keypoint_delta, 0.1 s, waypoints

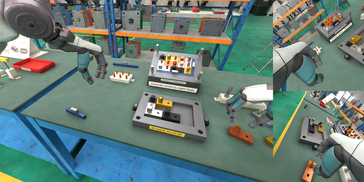R 372 344 284, 0 100 0, -79 0 62, 33, tips 21 31 153, 34 84 155, 9 84 154. L -161 253 418, 1 100 0, -45 0 -89, 28, tips 21 -34 153, 34 -83 154, 9 -82 154. Base. Camera 426, 0 61 79, 100 0 0

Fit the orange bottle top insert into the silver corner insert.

R500504500504500497497500502t500500500i500500500m500501500 L500500500502500505498500497t501501500i500500500m500500500
